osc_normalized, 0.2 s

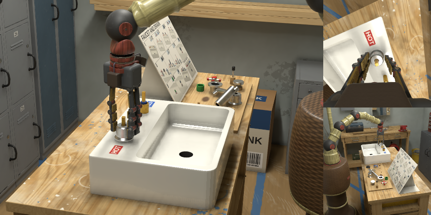R 429 638 1013, -1 0 -100, 99 12 -1, 51. Base. Camera -470 1630 1606, 57 -73 -37, -79 -62 2

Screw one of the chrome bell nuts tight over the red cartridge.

[0.001, 0.002, 0.002, 0.007, 0.001, 0.660, 0.23, 0.000, 0.000, 0.000]
